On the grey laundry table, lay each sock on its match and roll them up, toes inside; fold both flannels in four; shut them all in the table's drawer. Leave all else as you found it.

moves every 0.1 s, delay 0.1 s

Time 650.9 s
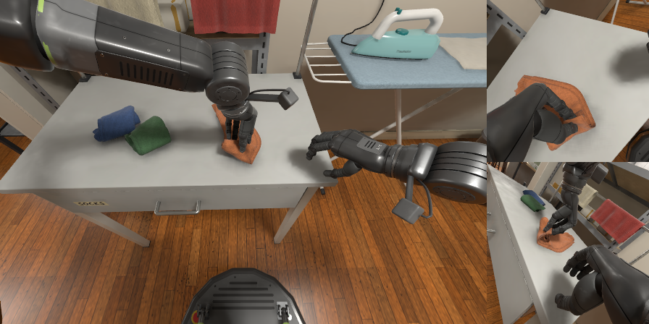C554 R546592316472592527434461564041t515519625i521574625m504575625r487575622l473577609e637545242 L500594333493596472475471408001t515466625i522450625m509448626r487452622l472451609e427512298 E500546

L501496507489495502500
L501497508489495502500
L501497509489495502500
L501498508489495503500
L501498508489495503500
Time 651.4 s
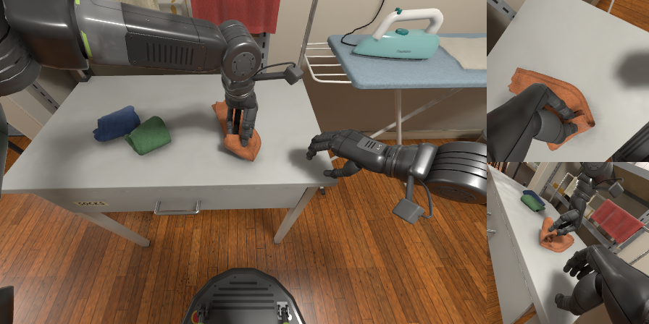C554 R546592316472592527434461564041t515519625i521574625m504575625r487575622l473577609e637545242 L501593336493588453484452413001t515466625i522451625m509448626r487452622l472451609e432517302 E500546

L501499508489495502500e516510505
L500500508490494501500
L500501508491494501500
L500502508491494501500
L500503508491494500500
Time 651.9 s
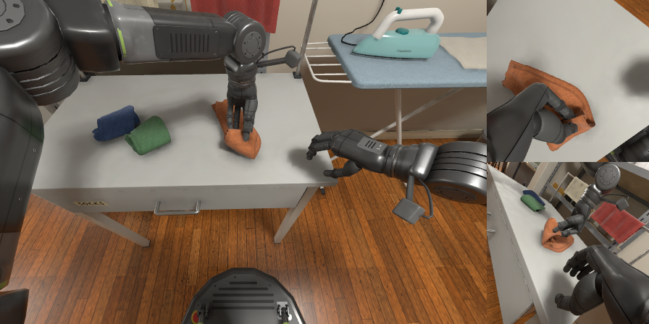C554 R546591316472592527434461564041t515519625i521574625m504575625r487575622l473577609e637545242 L502592339495578438493438422001t515466625i522451625m509448626r487452622l472451609e439522304 E500546

L501504508492494500500
L500504507492495500500
L500505507493495501500
L500505506493495501500
L500507506494496500500
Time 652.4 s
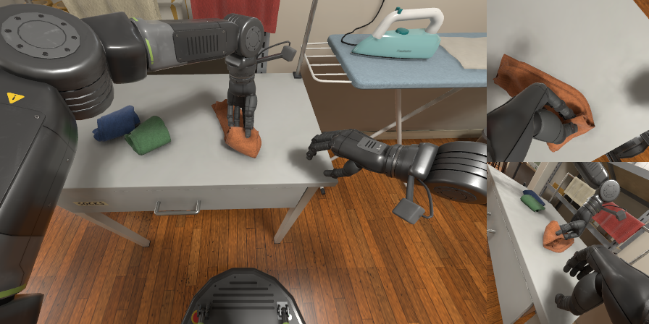C554 R546591316472592527434461564041t515519625i521574625m504575625r487575622l473577609e637545242 L503594343501569427501427431001t515466625i521451625m509448626r487452622l472451609e446530307 E500546

L500508505494497500500
L500510505495497500500
L500507502
hold
hold
